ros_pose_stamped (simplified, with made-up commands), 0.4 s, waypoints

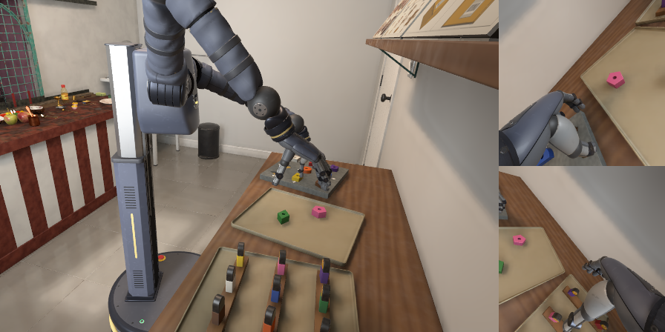R 421 -451 262, 0 0 -100, 100 0 0, 96, tips 15 -12 123, 21 106 124, 4 106 125, -13 107 122, -28 104 102. L 575 -30 84, 0 -1 -100, -80 60 0, 68, tips 15 -6 124, 24 -88 126, 7 -88 126, -10 -40 66, -21 -39 59. Base. Camera 237 -1157 597, 7 92 -39, 100 -6 5
right_pose: {position: {x: 0.4211, y: -0.4514, z: 0.2625}, orientation: {x: 0.707, y: 0.707, z: 0.000, w: 0.000}}
right_gripper: {position: 0.0960}
right_thumb: {thumb_x: 0.0149, thumb_y: -0.0120, thumb_z: 0.1231}
right_index: {index_x: 0.0211, index_y: 0.1056, index_z: 0.1242}
right_middle: {middle_x: 0.0039, middle_y: 0.1063, middle_z: 0.1253}
right_ring: {ring_x: -0.0125, ring_y: 0.1067, ring_z: 0.1216}
right_little: {little_x: -0.0282, little_y: 0.1044, little_z: 0.1022}
left_pose: {position: {x: 0.5754, y: -0.0304, z: 0.0839}, orientation: {x: 0.445, y: -0.895, z: 0.001, w: 0.003}}
left_gripper: {position: 0.0675}
left_thumb: {thumb_x: 0.0149, thumb_y: -0.0055, thumb_z: 0.1244}
left_index: {index_x: 0.0240, index_y: -0.0878, index_z: 0.1256}
left_middle: {middle_x: 0.0066, middle_y: -0.0883, middle_z: 0.1258}
left_ring: {ring_x: -0.0099, ring_y: -0.0401, ring_z: 0.0658}
left_little: {little_x: -0.0215, little_y: -0.0394, little_z: 0.0592}
base: {forward: 0.0000, left: 0.0000, turn_left: 0.000}

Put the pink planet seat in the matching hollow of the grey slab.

right_pose: {position: {x: 0.4211, y: -0.4512, z: 0.2626}, orientation: {x: 0.707, y: 0.707, z: 0.000, w: 0.000}}
left_pose: {position: {x: 0.5719, y: -0.1841, z: 0.0599}, orientation: {x: 0.438, y: -0.899, z: 0.003, w: 0.003}}
left_gripper: {position: 0.0682}
left_thumb: {thumb_x: 0.0149, thumb_y: -0.0052, thumb_z: 0.1244}
left_index: {index_x: 0.0239, index_y: -0.0880, index_z: 0.1256}
left_middle: {middle_x: 0.0065, middle_y: -0.0889, middle_z: 0.1258}
left_ring: {ring_x: -0.0099, ring_y: -0.0401, ring_z: 0.0653}
left_little: {little_x: -0.0211, little_y: -0.0392, little_z: 0.0593}
